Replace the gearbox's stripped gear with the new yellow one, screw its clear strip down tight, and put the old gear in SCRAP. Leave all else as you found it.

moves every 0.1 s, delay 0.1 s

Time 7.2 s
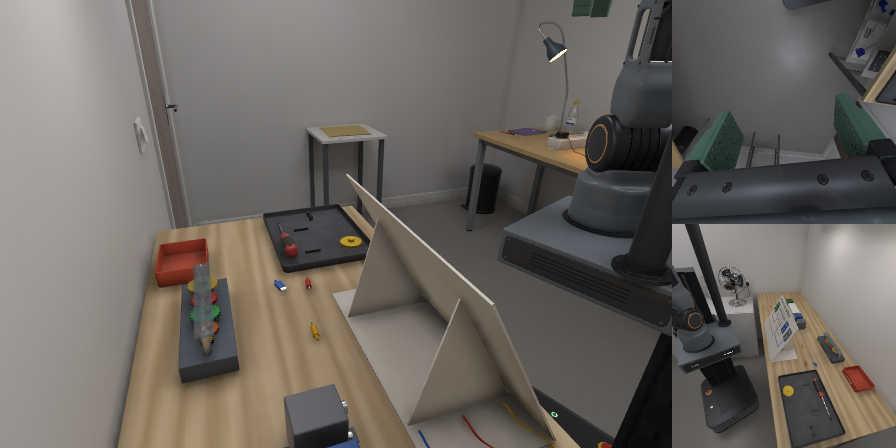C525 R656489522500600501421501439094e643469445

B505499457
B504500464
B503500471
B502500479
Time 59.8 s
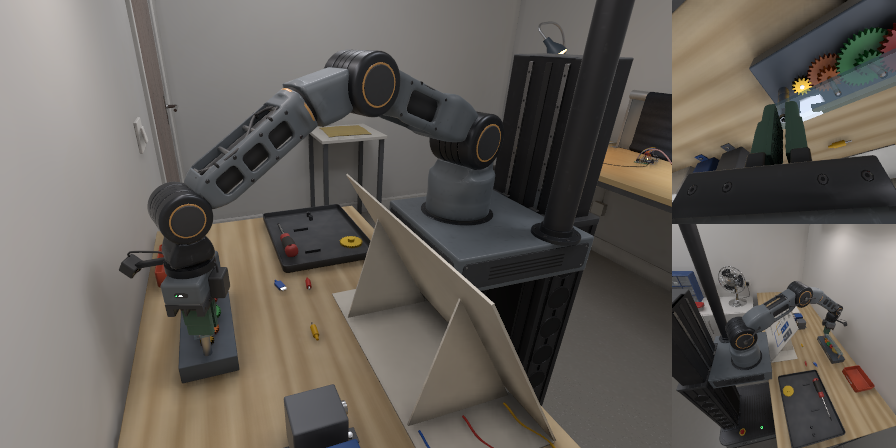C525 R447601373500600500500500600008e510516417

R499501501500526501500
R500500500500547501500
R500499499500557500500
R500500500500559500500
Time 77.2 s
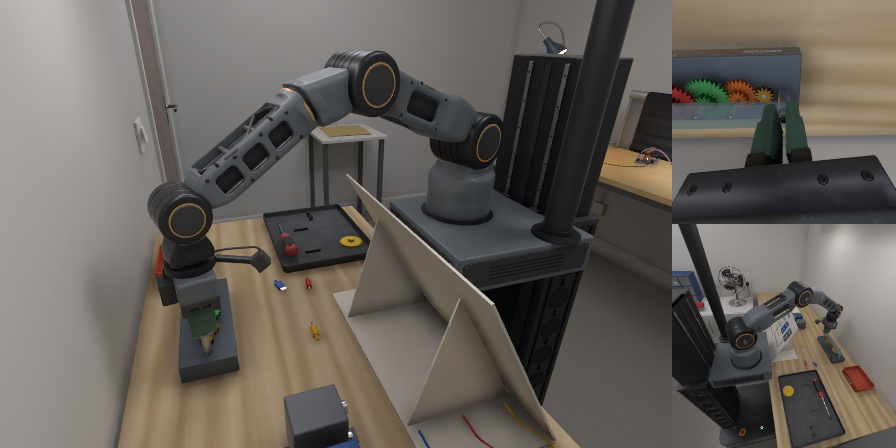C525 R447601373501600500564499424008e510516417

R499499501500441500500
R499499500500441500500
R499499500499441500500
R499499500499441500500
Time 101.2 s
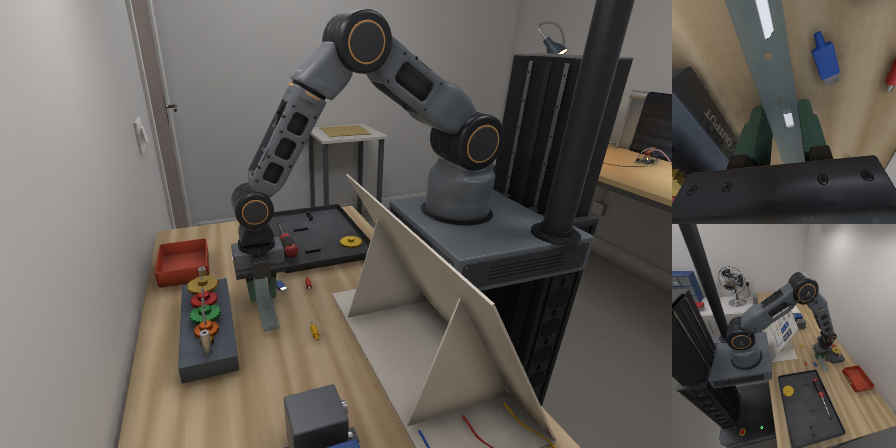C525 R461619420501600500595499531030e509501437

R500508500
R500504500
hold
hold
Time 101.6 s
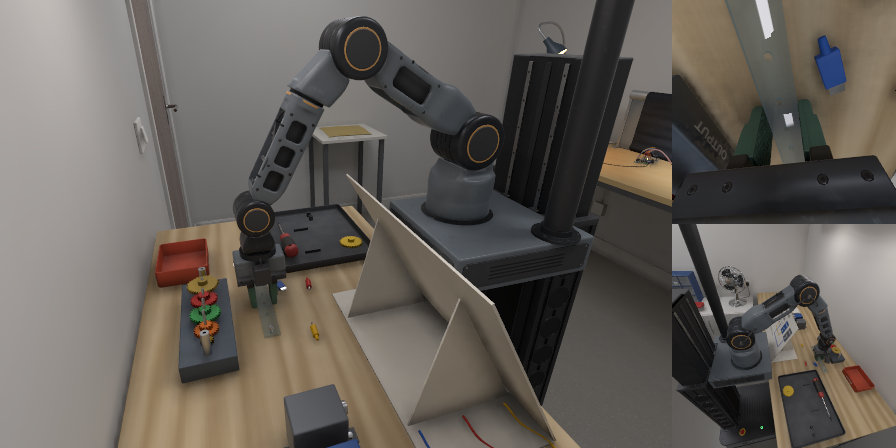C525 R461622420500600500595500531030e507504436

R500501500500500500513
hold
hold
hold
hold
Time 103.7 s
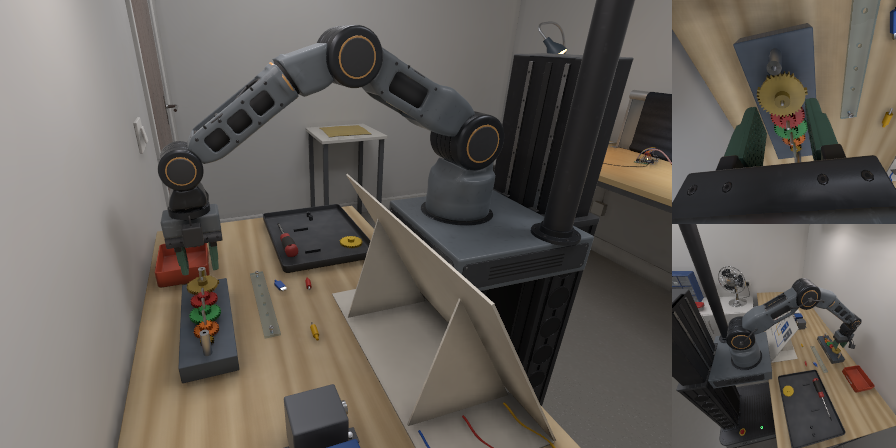C525 R435596411501600500595499531043e505507436

hold
hold
R500504500500500500485
R500509500
R500514500
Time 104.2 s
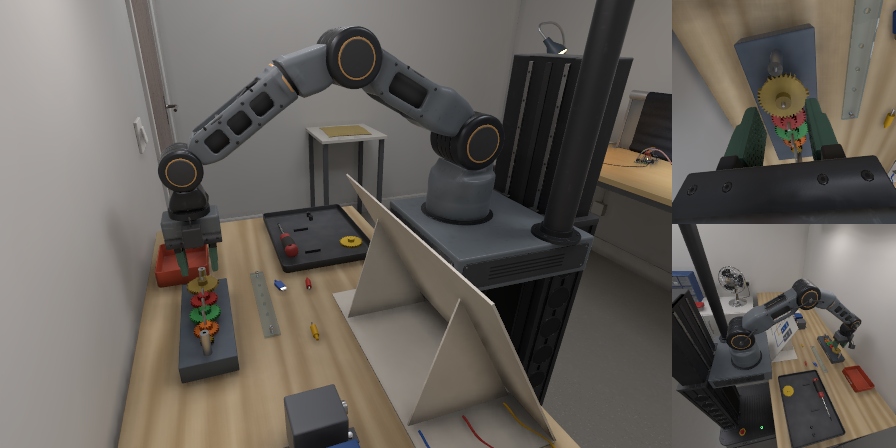C525 R435598411500600500595500531043e505508435

R500517500
R500515500
R500510500
R500506500
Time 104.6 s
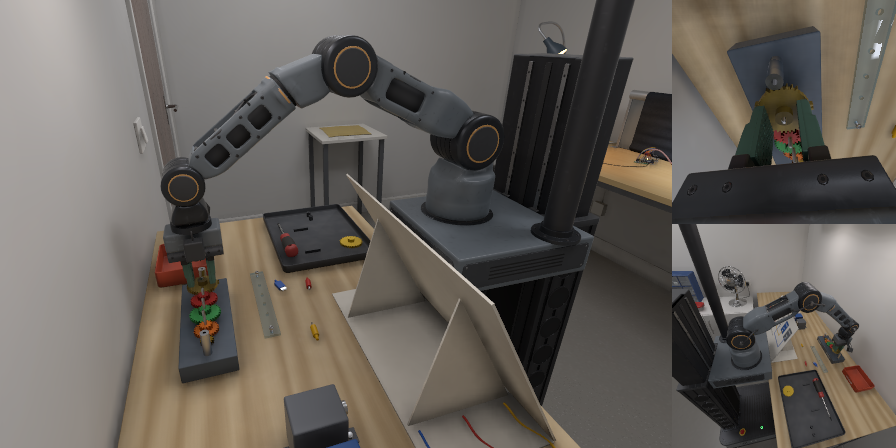C525 R435604411501600500595499531028e503511435

hold
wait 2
R500499501500500500473
hold
R500500500
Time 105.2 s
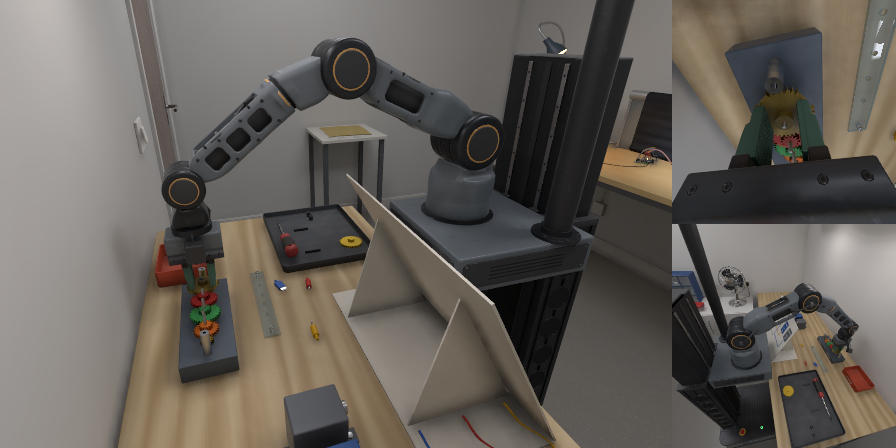C525 R435605411500600500595500531028e503512435

hold
hold
hold
hold
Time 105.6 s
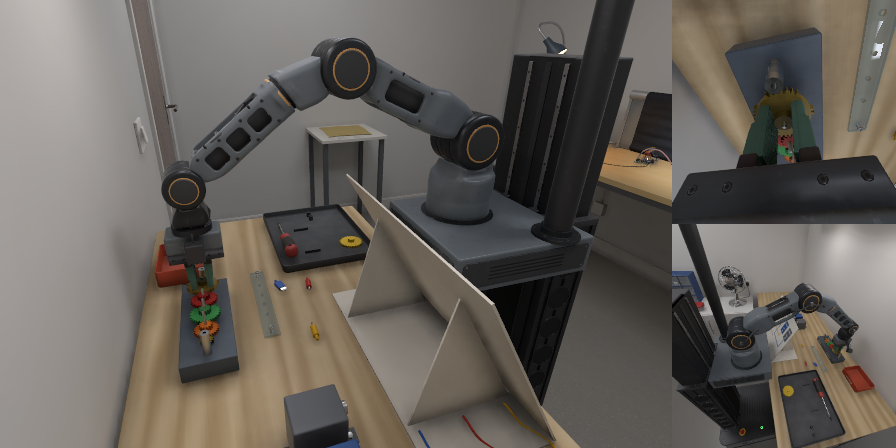C525 R435605411500600500595500531018e503512435

hold
R500497500
R500492500
R500486500
R500481500
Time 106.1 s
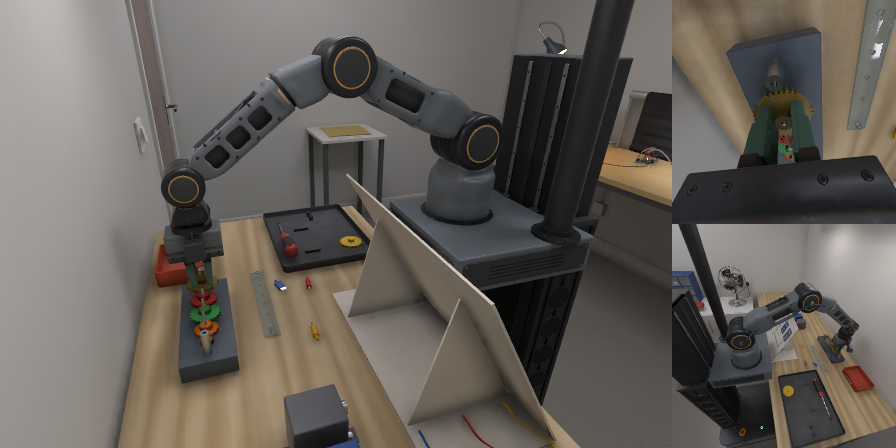C525 R435603411500600500595500531017e503511435

R496480507
R489484519
R481490532
R474496543
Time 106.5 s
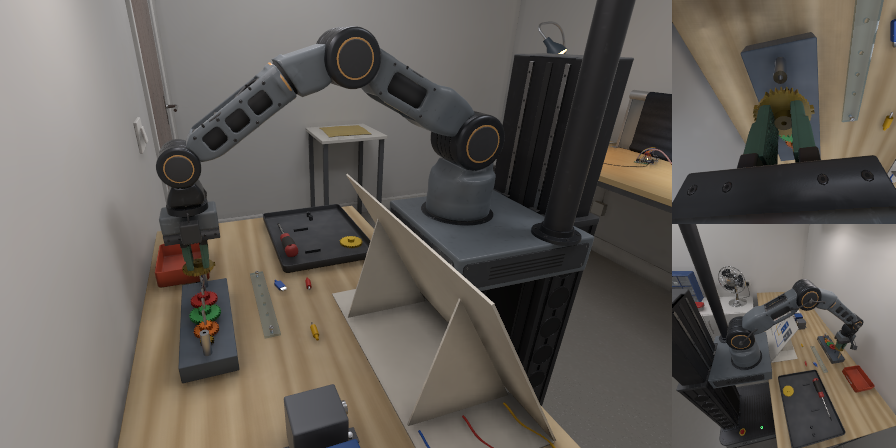C525 R433595415500600500595500531017e504508438

R471499550
R469500552
R471504549
R474510545
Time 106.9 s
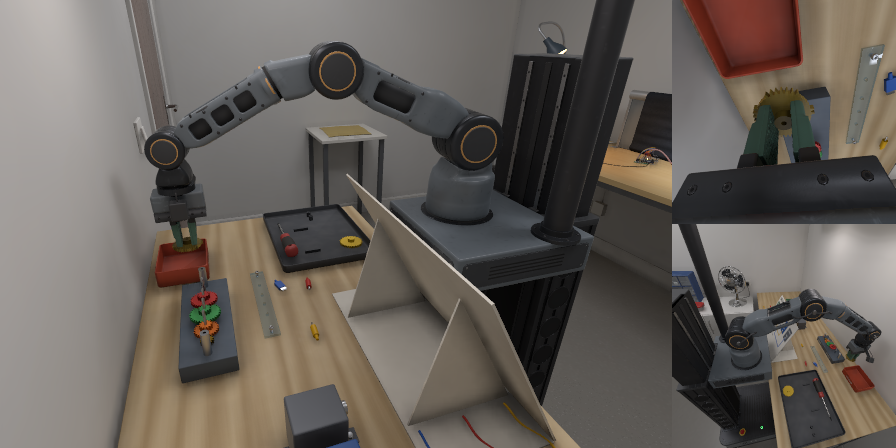C525 R420594436501600500595499531017e498515447

R479517536500499501500
R487526523
R494527510
R497519503
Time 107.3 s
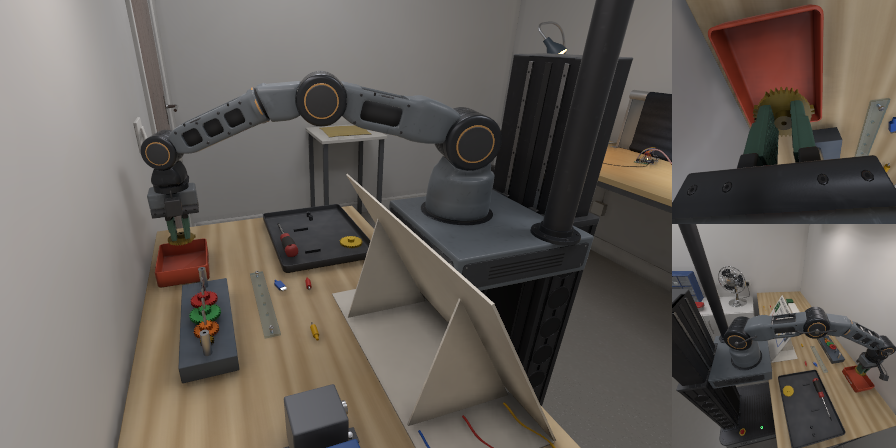C525 R411602452500600500595500532017e492528455

R499511501
hold
hold
hold
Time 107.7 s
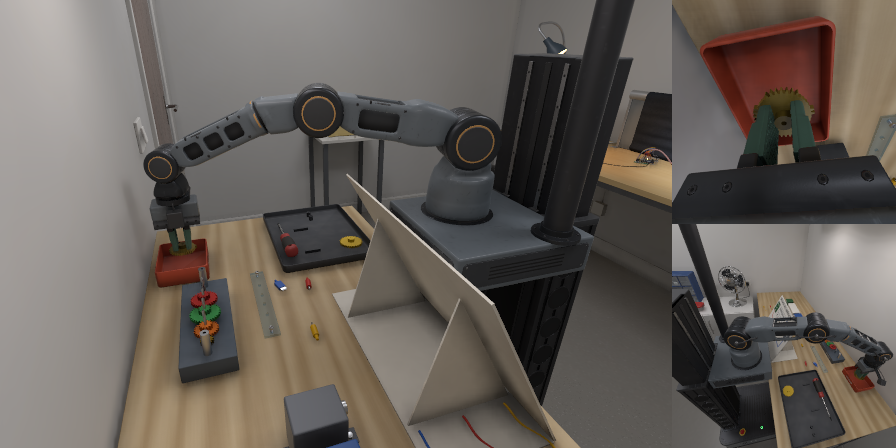C525 R411607453500600500595500532017e491533455

hold
R499503500
R497508501
R497514501
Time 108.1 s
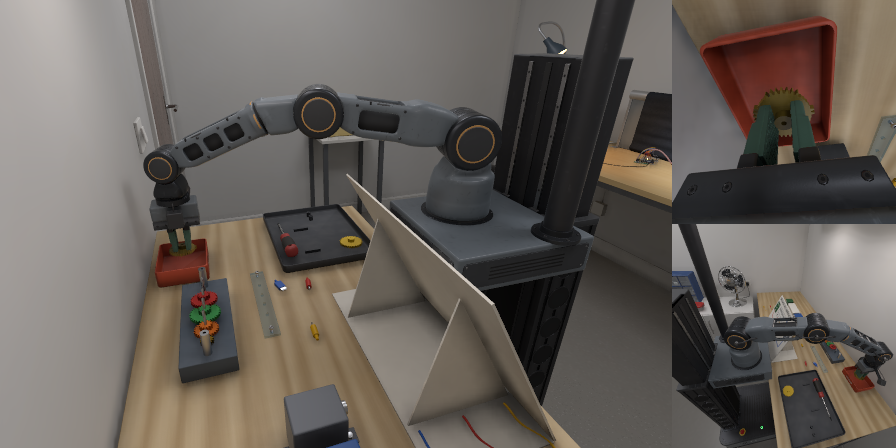C525 R410608452500600500595500532017e491533455

R497518501
R498518501
R499517501
R500514500
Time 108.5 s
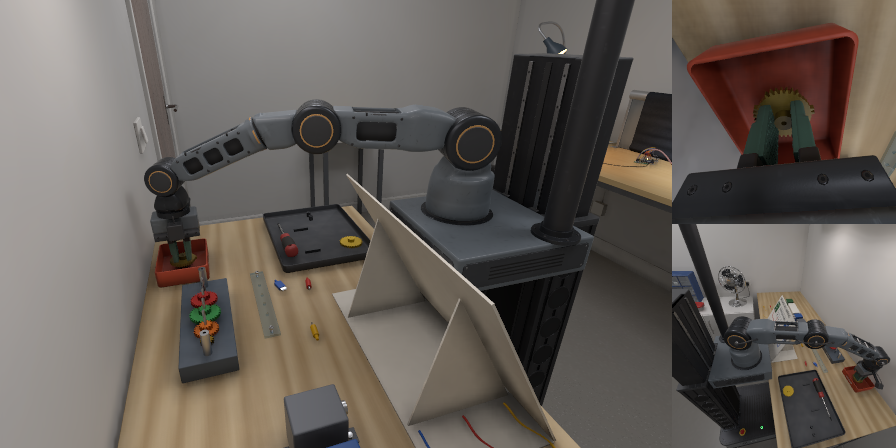C525 R409616453500600500595500532017e490541455

R500510500
R500505500
hold
hold
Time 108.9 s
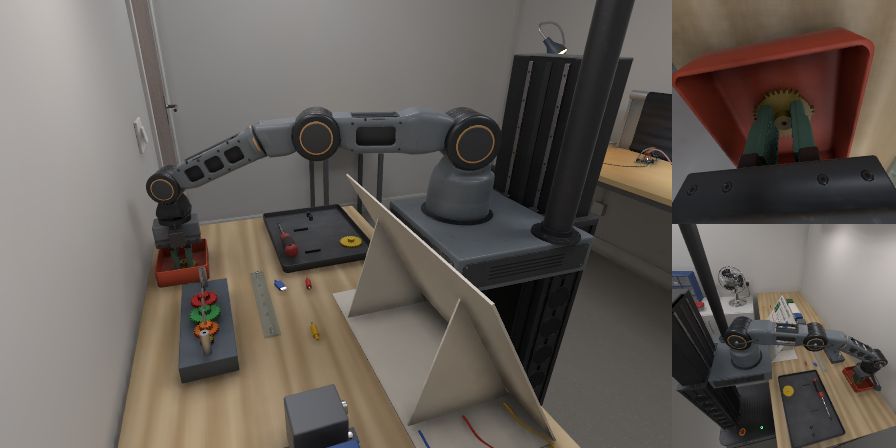C525 R409619453500600500595500532017e490544455

R500501500500500500523
hold
hold
R500500500
hold
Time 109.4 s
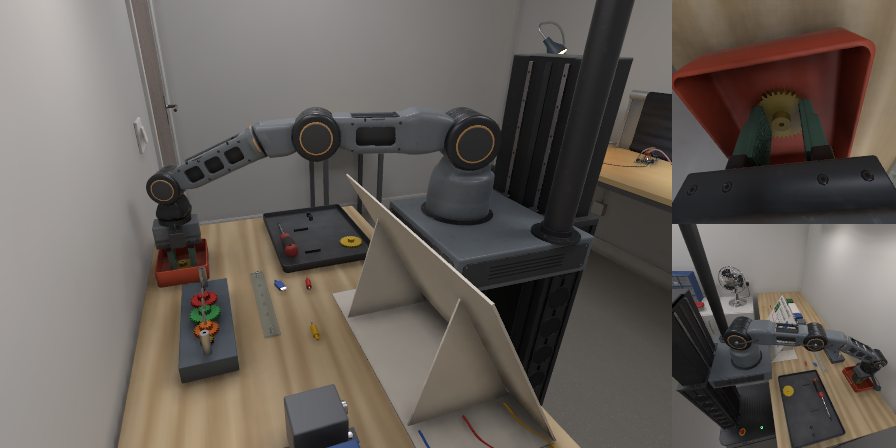C525 R409620453500600500595500532036e490545455

hold
R500497500
R500491500
R500481500
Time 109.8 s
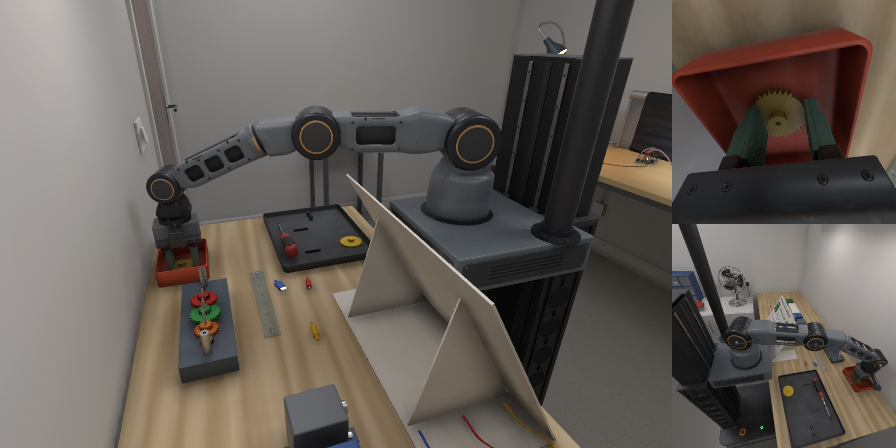C525 R409618453500600500595500532040e490543455

R501471500
R508468502
R521474506
R532481510
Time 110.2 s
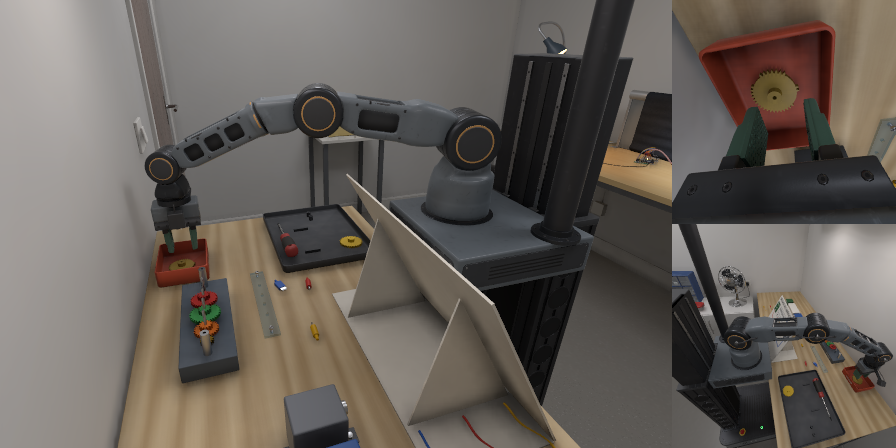C525 R412607454500600500595500532040e491533455

R543491513
R552500516
R558504517
R559505517
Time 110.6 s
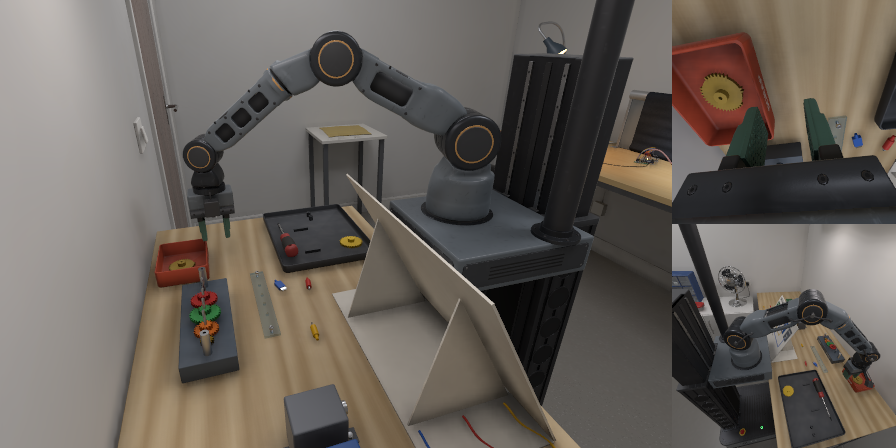C525 R432604460499600500595501532040e500509458

R561506518
R561505518
R559505517
R560506518500501499500
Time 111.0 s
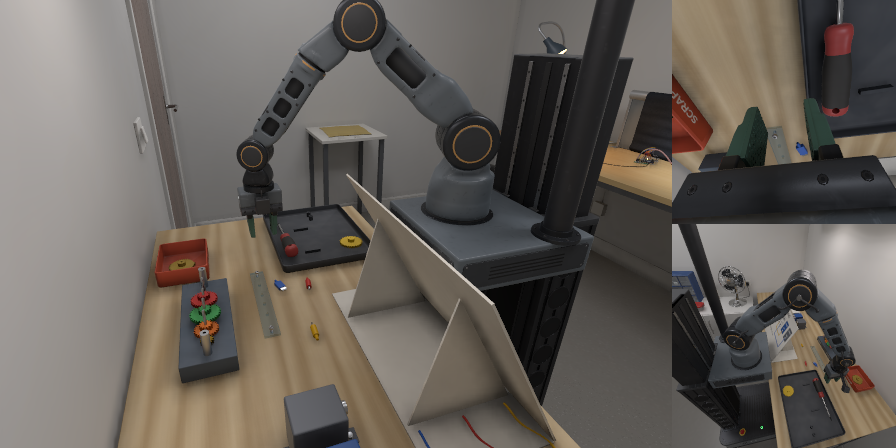C525 R461607468499600500595501532040e514491463

R561505518
R560505518
R560505517
R558505517
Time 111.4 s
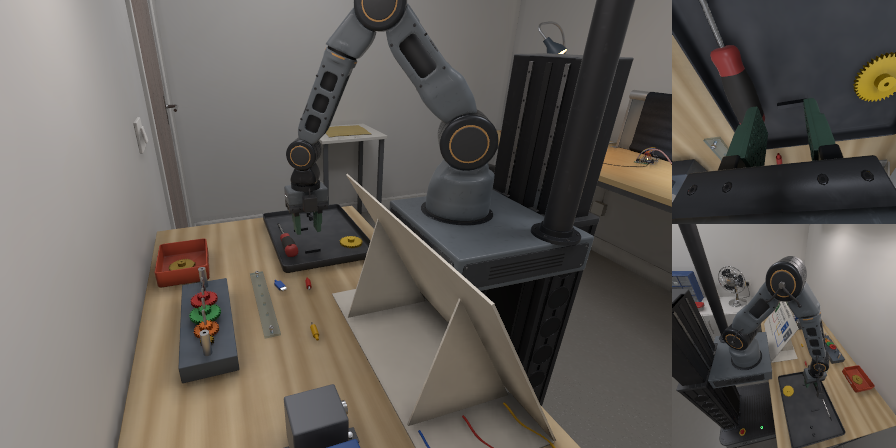C525 R485609475499600500595501531040e522485467

R550504515
R541503512
R528503508
R518502505
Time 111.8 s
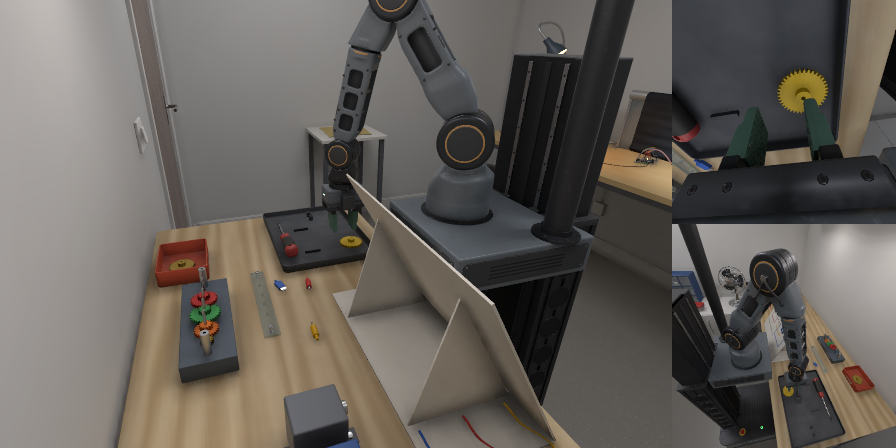C525 R505610481500600500595500531040e530481472

R508501503
R502500501
hold
hold
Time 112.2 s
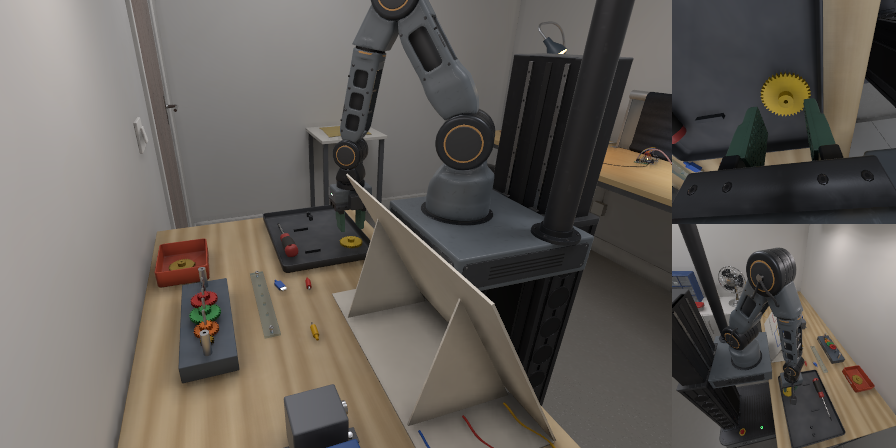C525 R509611482500600500595500531040e531480473

R500504500500500500488
R501510500
R501516500
R501519499
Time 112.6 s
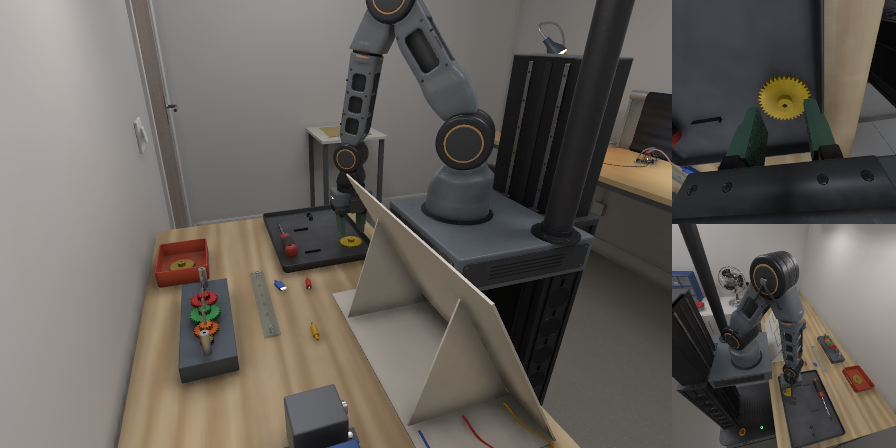C525 R509614482500600500595500531039e529482474

R501516499
R500511500
R500506500
hold
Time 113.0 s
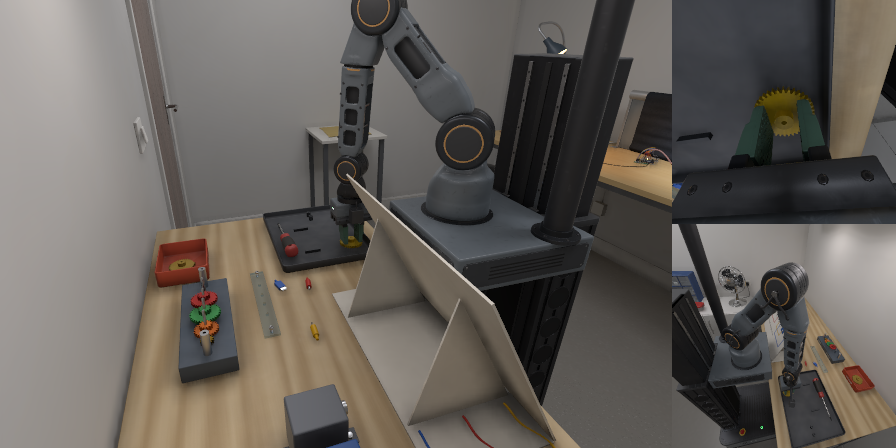C525 R509620482500600500595500531028e522487476

hold
R500499500500500500472
hold
hold
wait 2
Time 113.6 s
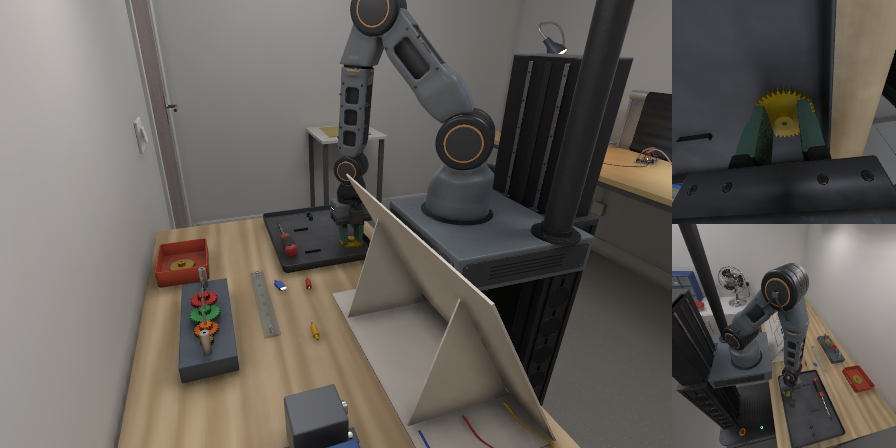C525 R509620482500600500595500531024e522487477

hold
hold
R500494500
R499486501
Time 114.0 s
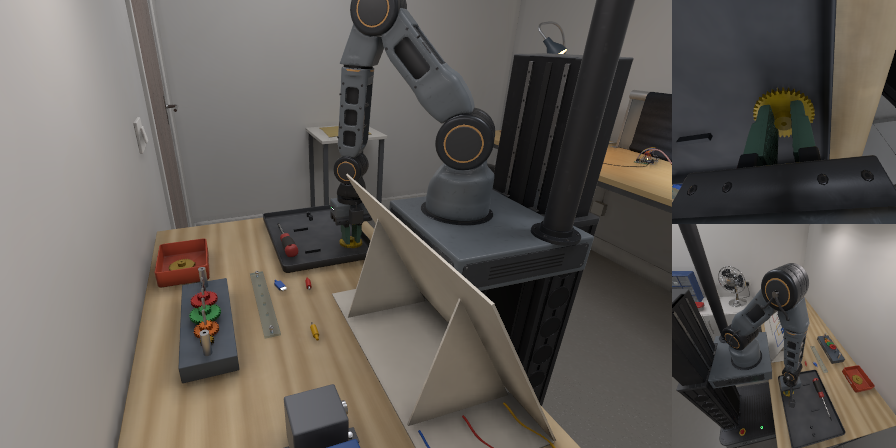C525 R509620482500600500595500531017e522487477

R496474501
R493464499
R487459493
R479459486500499499500
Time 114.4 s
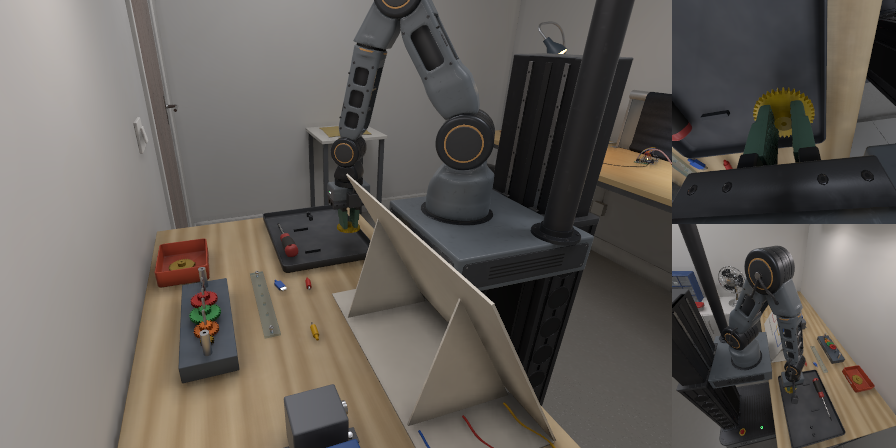C525 R507607482500600500595500531017e532479472

R469468475
R461480465
R455490458500499500500
R453497454
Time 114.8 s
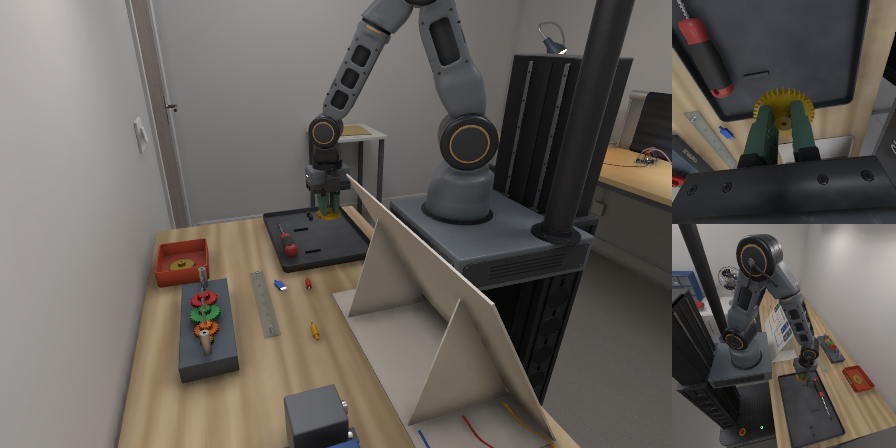C525 R490594467501600501595499533017e538476461

R453501452499499501500
R453501451499499501500
R454501452499499500500
R453502453499499500500
